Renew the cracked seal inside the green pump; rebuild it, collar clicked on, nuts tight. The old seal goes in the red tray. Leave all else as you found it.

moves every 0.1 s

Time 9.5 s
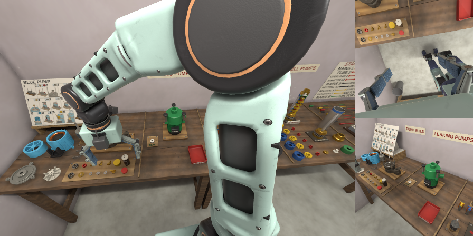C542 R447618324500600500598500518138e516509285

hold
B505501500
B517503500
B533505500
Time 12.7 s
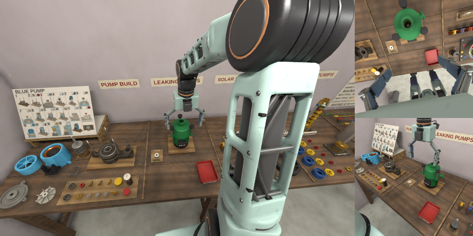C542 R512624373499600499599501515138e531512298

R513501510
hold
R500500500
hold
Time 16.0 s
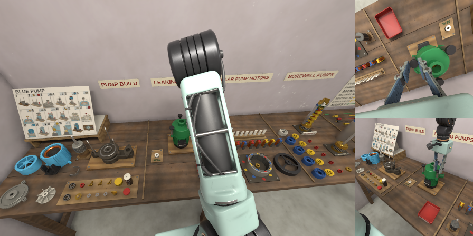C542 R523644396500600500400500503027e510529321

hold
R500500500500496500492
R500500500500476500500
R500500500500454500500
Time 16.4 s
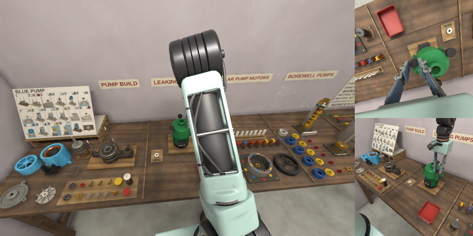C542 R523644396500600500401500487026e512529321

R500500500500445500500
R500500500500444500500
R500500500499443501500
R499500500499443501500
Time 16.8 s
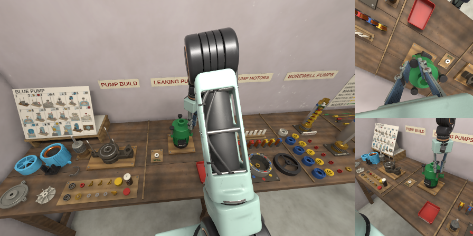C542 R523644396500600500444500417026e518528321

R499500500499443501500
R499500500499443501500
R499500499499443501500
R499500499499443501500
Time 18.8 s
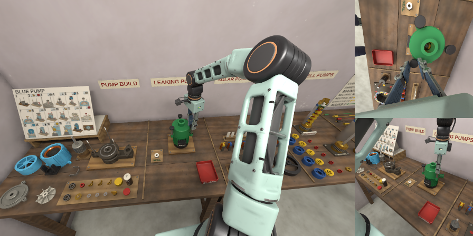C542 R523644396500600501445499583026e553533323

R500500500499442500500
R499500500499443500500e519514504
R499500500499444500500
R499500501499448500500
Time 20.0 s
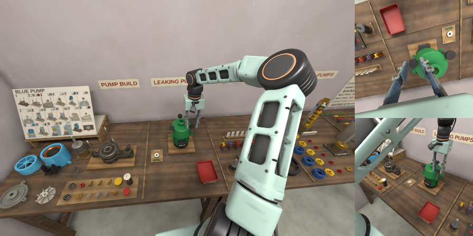C542 R523644396500600499400500497038e562539325

R500500500500556499500
R500500500500558499500
R500500500501557500500
R500499500501557500500
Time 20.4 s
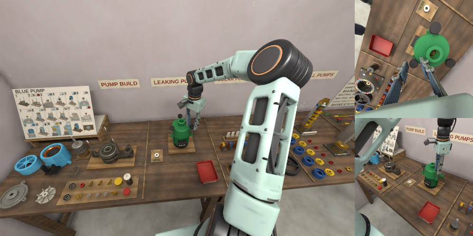C542 R523644396500600500432500573038e554534324

R500499499500557500500e486493498
R500500500500556499500
R501500501500557499500
R500500500500557500500
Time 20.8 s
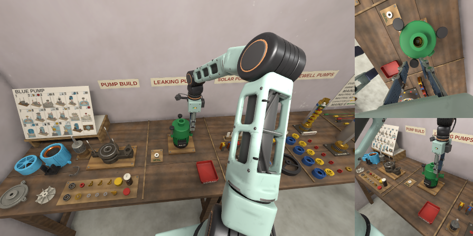C542 R523643396500600500512500599038e547531323

R500500500500557500500
R500500500500557500500
R500500500500557500500
R500500500500556499500
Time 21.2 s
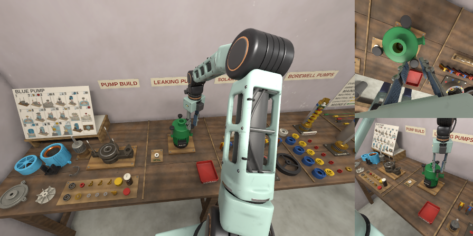C542 R523644396500600500577500564038e540528322

R500500500500556499500
R500500500500557500500
R500500500500557500500e488498499
R500500500500557500500
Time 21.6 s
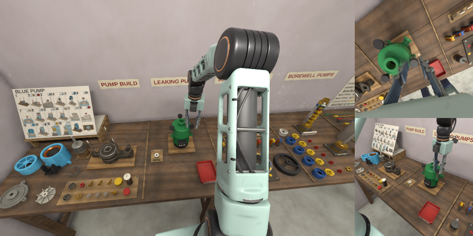C542 R523644396500600500596500472038e533527322

R500500500500556499500
R500500500500556499500
R500499500500558500500
R501500500500558500500
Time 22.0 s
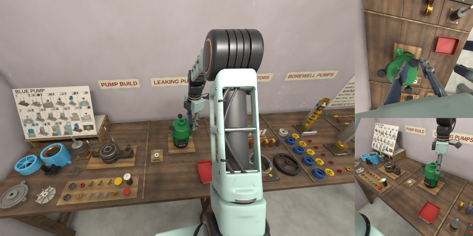C542 R523643396500600500541500409038e526527321

R501500500500556499500
R500500500500557499500
R499500500500556499500
R500500499500557499500e487501499
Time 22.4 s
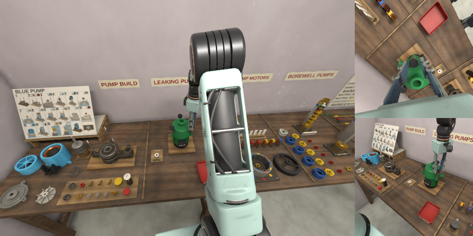C542 R523643396500600499457499410038e519528321

R500500500501557500500
R501500500501557500500
R500501500500557499500
R500501500499553499483
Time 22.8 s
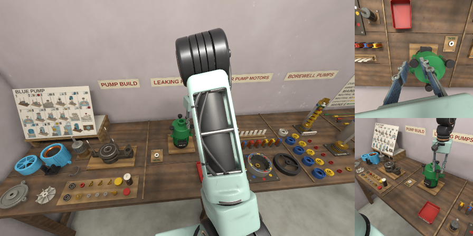C542 R523644396500600500403500474038e512529321

R500500500500533500500
hold
R500500500500501500500
hold
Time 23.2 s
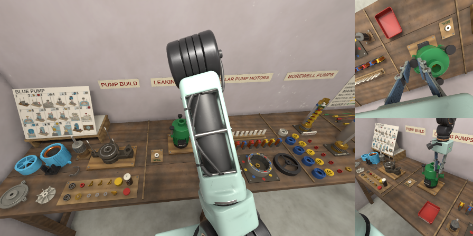C542 R523644396500600500400500503025e510529321

R500500500500500500500
R500500500500500500494
hold
hold
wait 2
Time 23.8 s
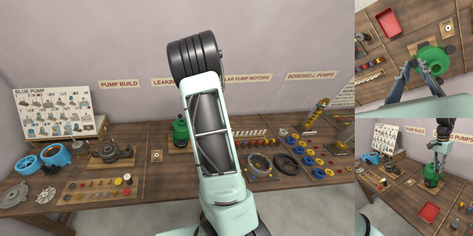C542 R523644396500600500400500503025e510529321

R500500500500476500500
R500500500500452500500
R500500500500444500500
R500500500500443500500
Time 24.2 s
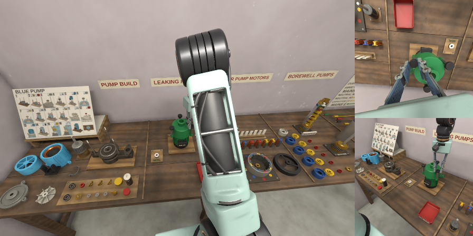C542 R523644396500600500414500449025e514528321

R500500500500443501500
R500500500499443501500
R499500500499443501500
R499500499499443501500
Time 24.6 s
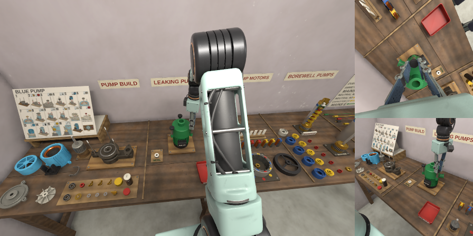C542 R523644396500600500473500404025e521527321

R499500499499443501500
R499500499499443501500
R499500499499443501500
R499500499499443501500
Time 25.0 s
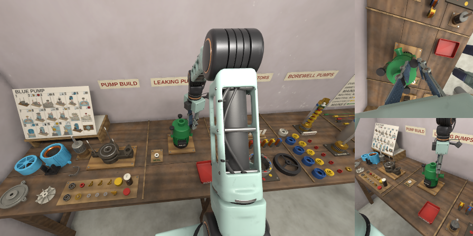C542 R523644396500600501565500424025e527527321

R499500499499443500500
R499500499499443500500
R499500499499444500500
R499500499499443500500
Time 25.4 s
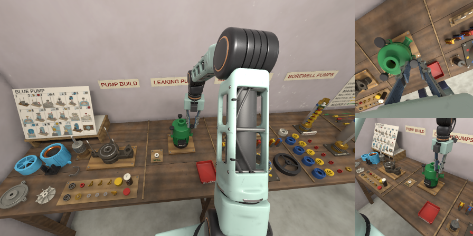C542 R523643396500600501600500500025e534527321

R499500499499443500500
R499500499499444500500
R500500499499444500500
R500500499499444501500e520506503
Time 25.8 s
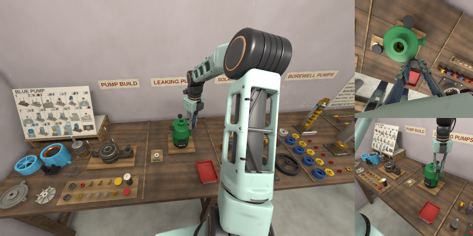C542 R523643396500600501565499576025e540528322

R500500499499442501500
R500500499499443500500
R500500499499444500500
R500500499499443500500
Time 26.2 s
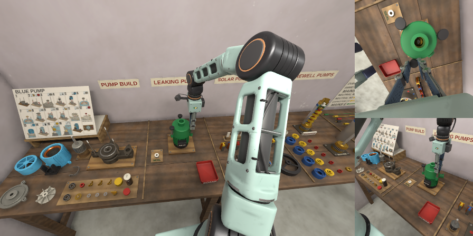C542 R523643396500600501495499600025e548531323

R500500499499443501500
R499500500499443501500
R499500500499442500500e520512504
R499500500499443500500
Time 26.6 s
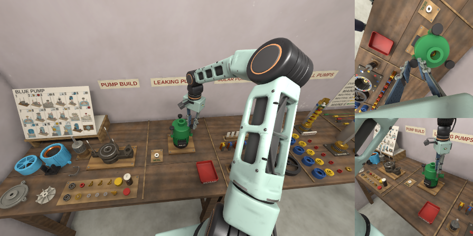C542 R523643396500600500421500561025e556535324

R499500500499443501500
R499500500500447501500
R499500500500467501500
R498500500500488501513
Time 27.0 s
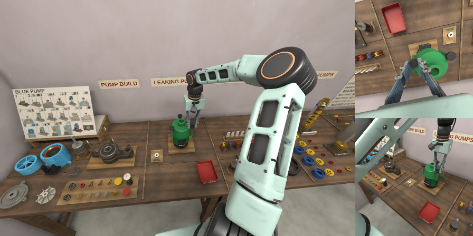C542 R523643396501600500401500483025e562539325

hold
hold
R501500500
R501500500500504500500
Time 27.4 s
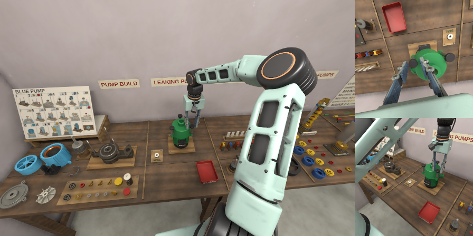C542 R523643396500600500402500482038e562539325

R500500500500524500500
R500500500500545500500
R500500500500556500500
R500500500500558499500
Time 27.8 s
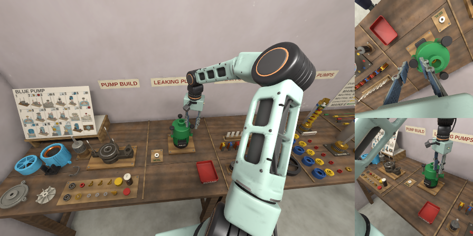C542 R523643396500600500408500538038e557535324

R501500500500557499500e485492498
R501499500500556500500
R501500500500557500500
R499500500500557499500
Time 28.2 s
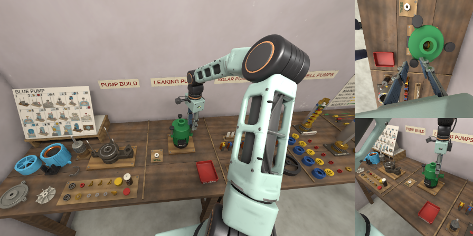C542 R523643396500600500469500595038e550532323

R499500500500557499500
R500500500500557500500
R501500500500557500500
R500500500500557499500
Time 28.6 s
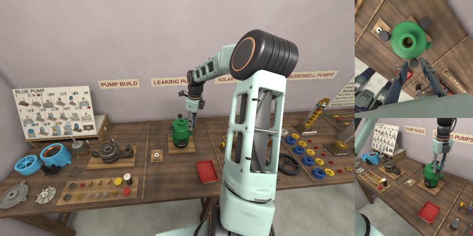C542 R523643396500600500543500590038e542529323

R500500500500557499500
R500499500500557500500
R501500500500557500500
R500500500500556499500e487498499
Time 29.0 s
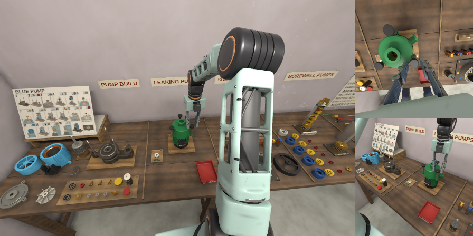C542 R523643396500600500597501525038e535528322

R500500500500556499500
R500500500500556500500
R500500500500556500500
R500500500500556499500
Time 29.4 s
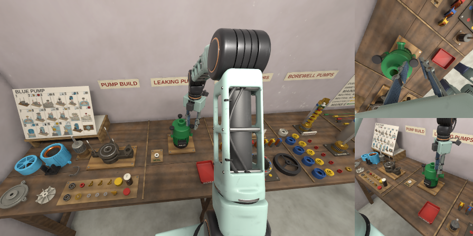C542 R523643396499600499576500435038e529527322

R500500500500557499500
R500500500500557499500
R501500500500556499500
R500500500501557499500
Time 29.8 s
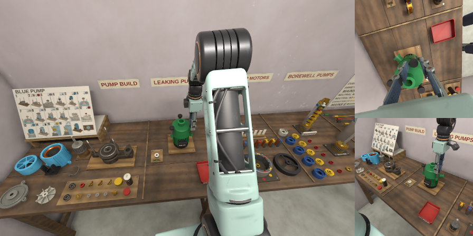C542 R523643396500600499500499400038e521527321

R500500499501557500500
R500500499500556500500
R500500500500556500500e487503500
R500500501500557499500
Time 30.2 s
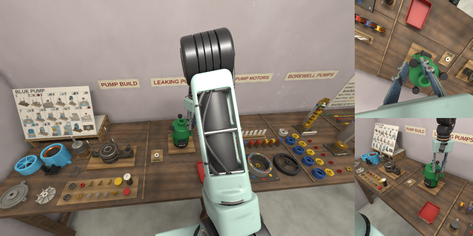C542 R523643396500600500423500436038e515528321

R500500500500557499500
R500500500500553500483
R500500500500533500500
hold
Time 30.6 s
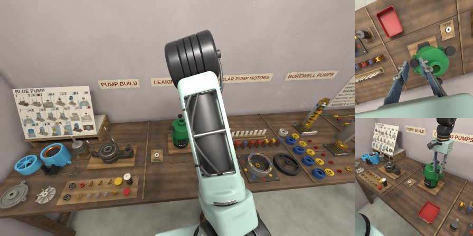C542 R523643396500600500400500499033e509529321

hold
hold
hold
R500500500500500500492
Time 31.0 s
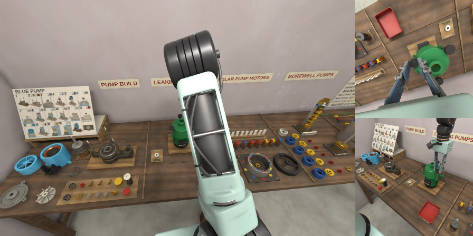C542 R523643396500600500400500503026e509529321

hold
hold
hold
hold
R500500500500476500500
